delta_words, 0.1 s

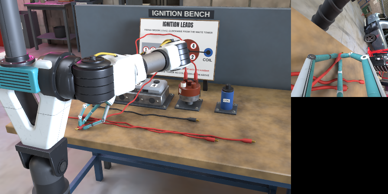R -305 686 1150, -64 59 -50, -76 -40 51, 12, tips 0 -13 197, 9 6 196, -10 9 198. Base. Camera 699, -2 43 90, 100 4 0

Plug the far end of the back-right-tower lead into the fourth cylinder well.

R up 5 away 1 tipaway 0 close 12t500511497i489493495m514486493 B500500500
